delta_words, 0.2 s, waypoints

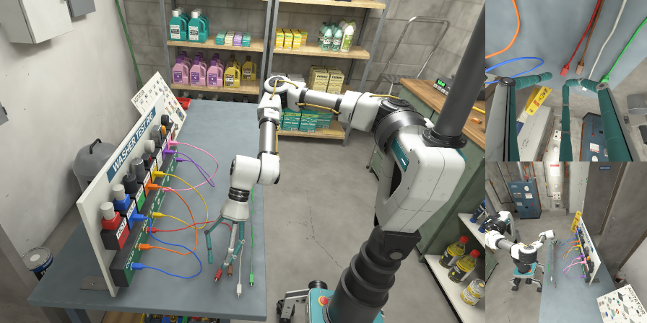R -13 730 507, -16 85 -49, 92 -5 -39, 21, tips 0 -40 199, 6 2 198, -5 2 198. Base. Camera 783, 3 57 82, 100 -6 0

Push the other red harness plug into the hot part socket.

R down 22 away 1 ccw 4 close 3t500500500i497499499m502500499 B500500500
